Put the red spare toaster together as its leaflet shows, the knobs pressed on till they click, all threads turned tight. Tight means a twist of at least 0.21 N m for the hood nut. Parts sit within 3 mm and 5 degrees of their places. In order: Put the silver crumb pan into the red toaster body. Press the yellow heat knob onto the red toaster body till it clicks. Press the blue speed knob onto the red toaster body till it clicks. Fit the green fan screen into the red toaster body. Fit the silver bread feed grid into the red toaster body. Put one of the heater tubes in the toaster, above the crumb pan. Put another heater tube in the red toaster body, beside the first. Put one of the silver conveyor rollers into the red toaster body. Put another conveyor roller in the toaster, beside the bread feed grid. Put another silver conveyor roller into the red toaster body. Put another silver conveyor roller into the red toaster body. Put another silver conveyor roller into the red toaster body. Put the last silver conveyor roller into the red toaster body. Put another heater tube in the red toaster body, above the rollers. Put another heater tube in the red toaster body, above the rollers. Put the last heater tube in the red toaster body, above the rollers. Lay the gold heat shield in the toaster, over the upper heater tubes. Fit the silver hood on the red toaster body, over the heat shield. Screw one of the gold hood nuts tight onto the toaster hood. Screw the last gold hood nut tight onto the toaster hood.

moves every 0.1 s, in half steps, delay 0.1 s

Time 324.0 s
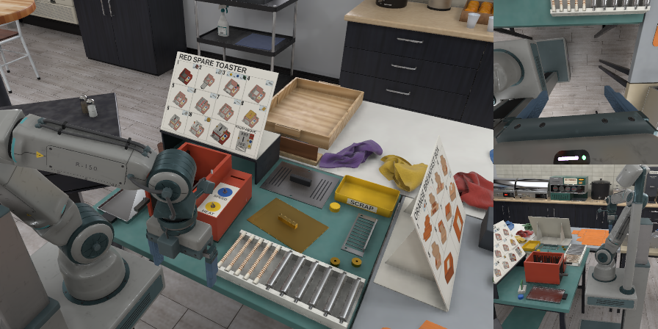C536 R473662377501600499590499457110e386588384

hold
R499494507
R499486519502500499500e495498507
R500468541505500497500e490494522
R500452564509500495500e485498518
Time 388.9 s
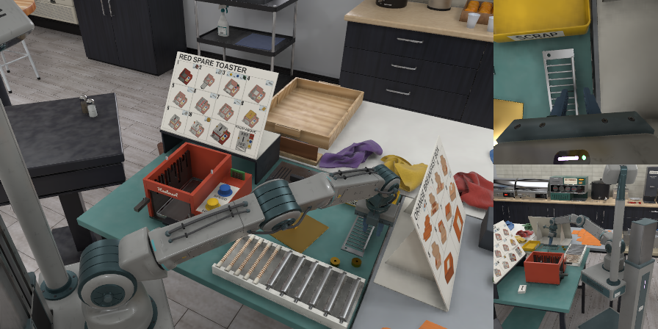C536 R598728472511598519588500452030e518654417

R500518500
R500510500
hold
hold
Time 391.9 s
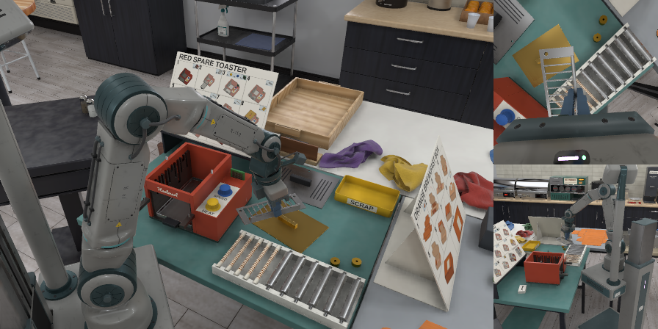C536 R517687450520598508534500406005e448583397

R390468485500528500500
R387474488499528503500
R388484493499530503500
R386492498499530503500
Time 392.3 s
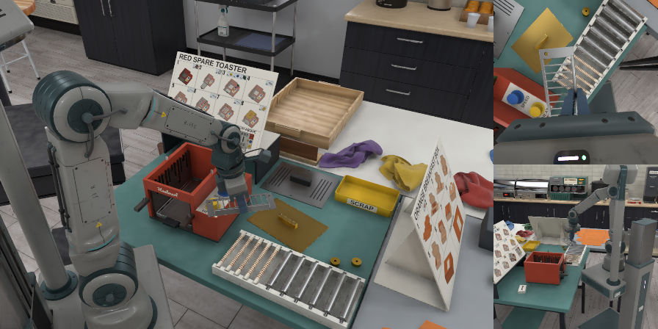C536 R495682447521598503514500401005e428580392

R385500504500530500500
R385506508500530500500
R388516513500530500500
R390524517499530503500
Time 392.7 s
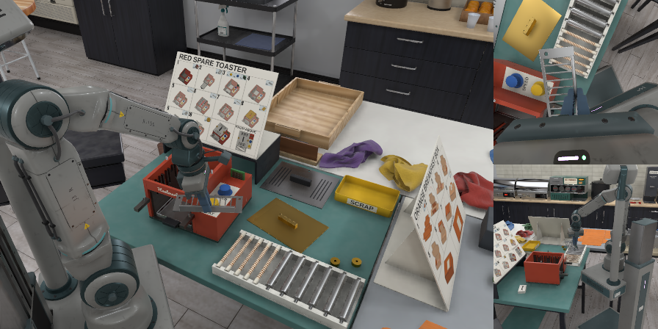C536 R471684448522598499492500400005e414581387

R393532522501530502500
R395538525501530502500
R400544530501528502500
R406550533499526503500
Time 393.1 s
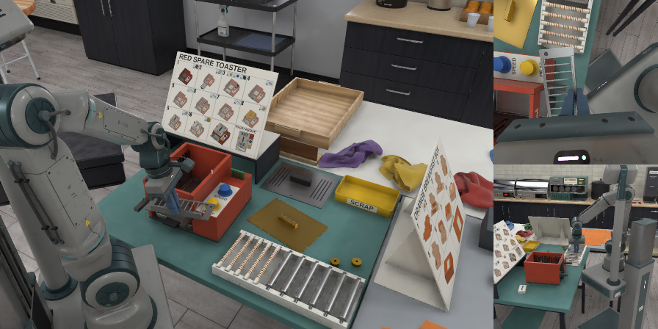C536 R450691453521598494471501404005e414582389

R418550533500522500500
R430542531501520502500
R449530524503514501500e621508558
R466520517503510501500
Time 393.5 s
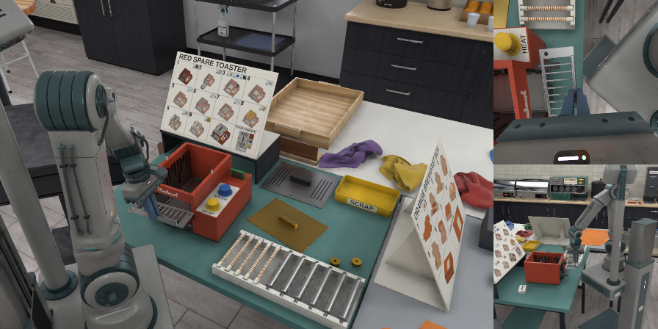C536 R436700458519598491458500409005e436581401

hold
R495502503
hold
R500500500
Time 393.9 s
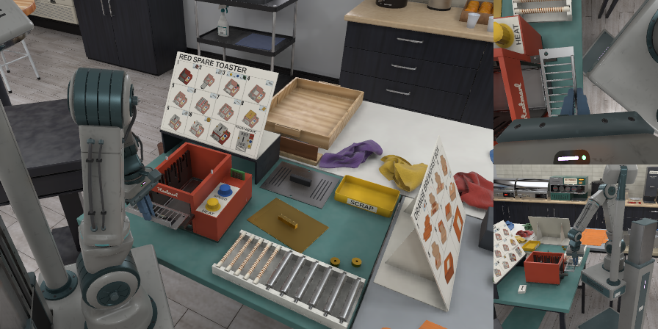C536 R433701459519598492457501410005e441582404

hold
hold
hold
R503498510
R506498519
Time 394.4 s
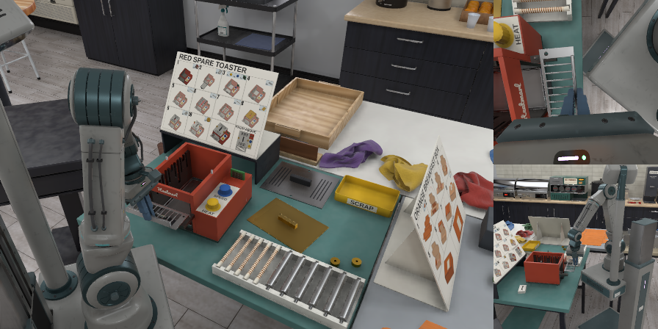C536 R434701460519598492456501410005e441582404

R511500531
R513502534
R510506526
R505510513500500500500
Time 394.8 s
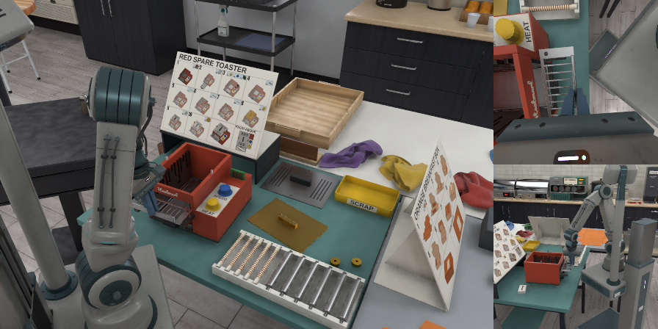C536 R436702466519598491456500410005e448585410

R500508504
hold
hold
hold
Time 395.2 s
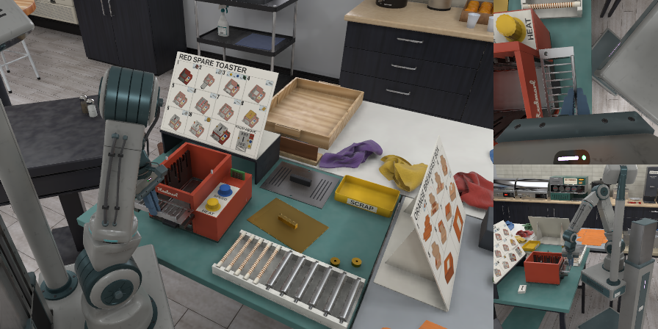C536 R436703466519598491456500410005e449585412

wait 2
R499500498
R499504498
R500508500
R502512499
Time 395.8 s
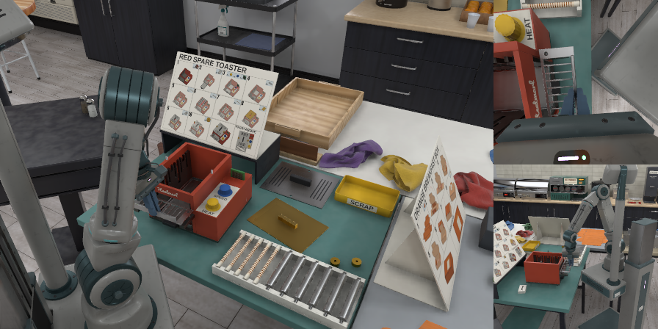C536 R436704466519598491456500410005e450586412

R500508500
R500504500
hold
hold
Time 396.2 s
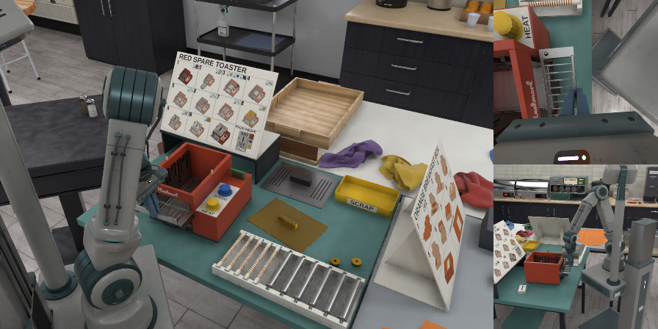C536 R436705466519598491456500410005e451586413

hold
R500504500
R500508500
R500510500
R500508500500500500516
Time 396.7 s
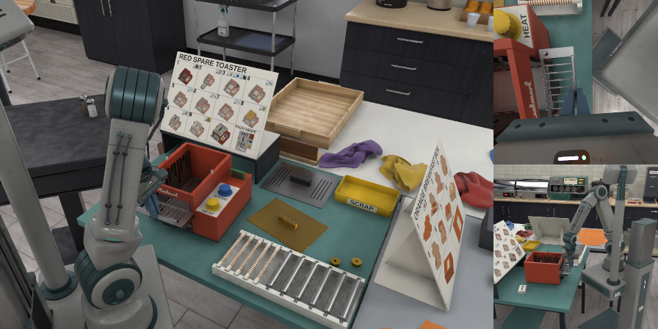C536 R436707466519598491456500410005e451587415

hold
hold
hold
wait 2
R501486497
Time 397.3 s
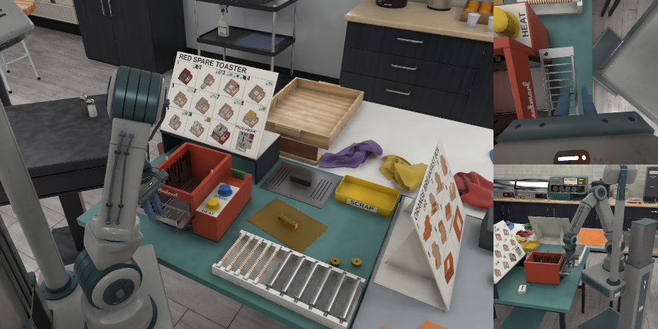C536 R436707466519598491456500410021e452587415

R502470496500498500500
R512456489501490502500
R522450478500480504500
R530456471500474504500
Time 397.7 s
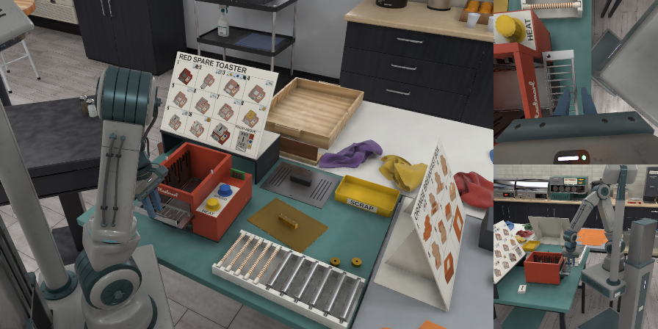C536 R437701465518598492460500408021e443583404

R531466469499472503500e351484433
R533470470500470504497e346498448
R538468469501464506500e378506452
R544470468501460506500e429508460
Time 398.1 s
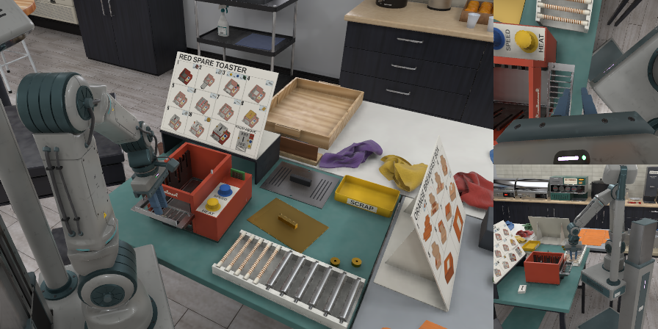C536 R444693459517598497479500402018e415581392

R548482471501460506500
R549496477499460505500
R552508482499460505500
R555522487499460505500
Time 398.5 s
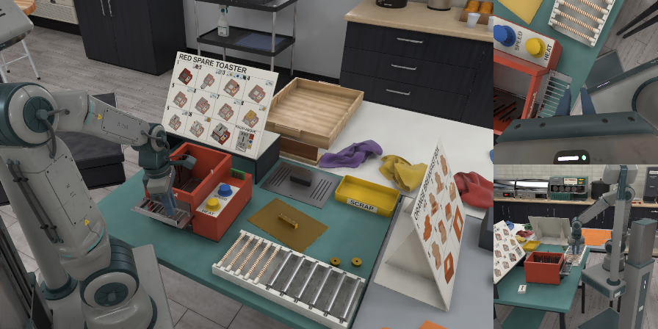C536 R454690453513599501508500400018e414581389

R557532491499462505500
R559540494499462505500
R560542496499462505500
R559544494498460504500
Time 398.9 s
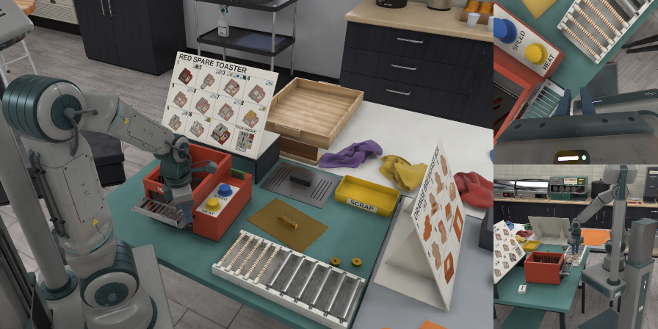C536 R466697452508600503534500406018e428580394

R558544497498460504500
R560544496498462504500
R560544496498462504500
R559544494498462504500
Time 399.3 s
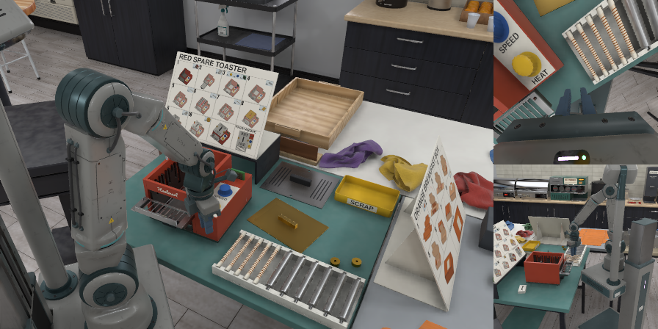C536 R478706451504600503559500419018e446582399

R558544497498460504500
R559544494498462504500
R557542495497462502500
R553536495497466502500
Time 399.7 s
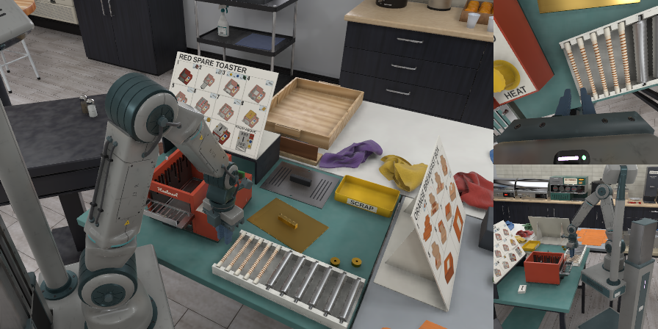C536 R490716449500600502578501438018e463588402

R537528497497476502500
R524516498498486501500
hold
R502502499
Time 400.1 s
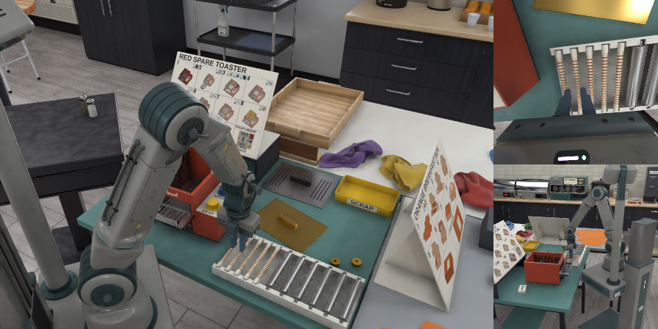C536 R497721449499600500587501451018e471591403

hold
hold
hold
R503508501500498500500
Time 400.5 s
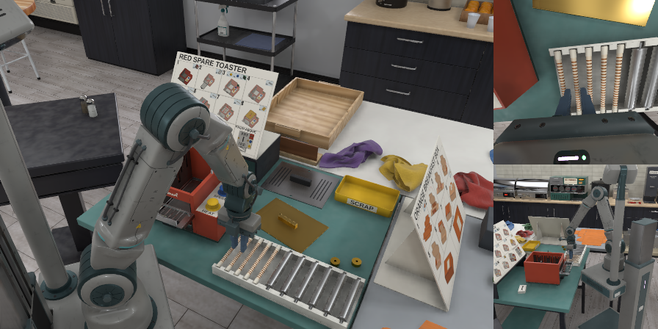C536 R497721449499600500587501451018e471591404

R505518501
R505524501
R503524501
R500522500
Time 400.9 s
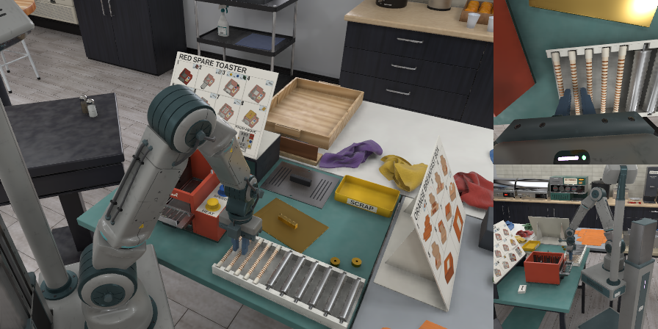C536 R498725449499600500588501452018e474593406

R500518500
R500510500
R500504500
hold
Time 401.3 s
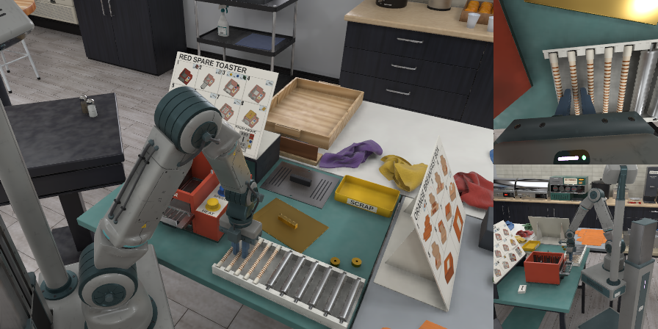C536 R498728449499600500588501452018e476594407

R500500500500500500489
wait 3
R499500498500500500497
R499500498500500500497
R500500500500500500497
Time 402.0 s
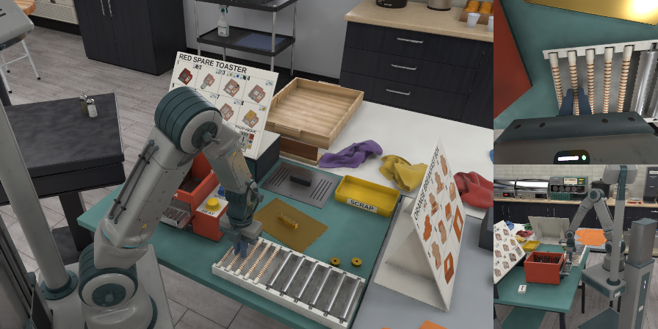C536 R498728449499600500588501452009e476594407

R500500500500500500497
R500500500500500500497
R500496500500500500497
R500484500500500500497
R499468503500498500497
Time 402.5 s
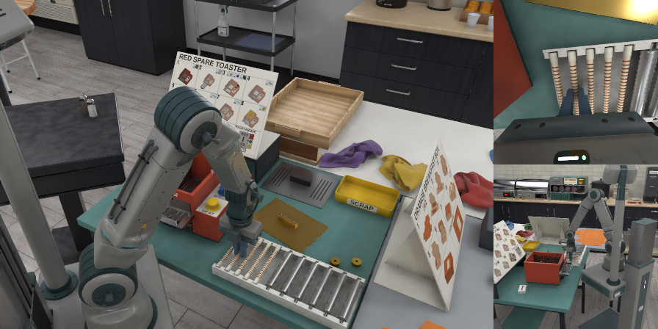C536 R498727449499600500588501452009e475594407

R495446507500494500497
R489432518500486500497
R483430531500474500497
R475434542500466500500
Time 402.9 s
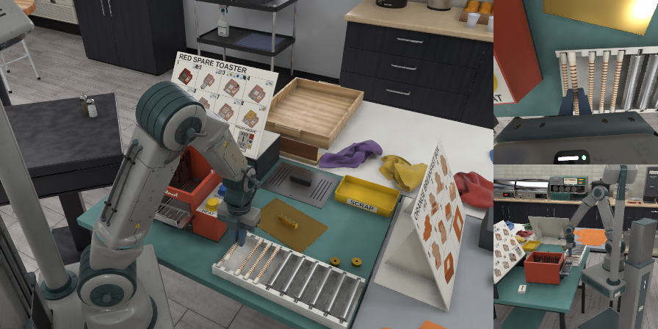C536 R496714453500600500592500461009e467589402

R472438548500460500500
R470438549500460500500
R470440549500460500500e481492495
R473440550500460500500e485494495
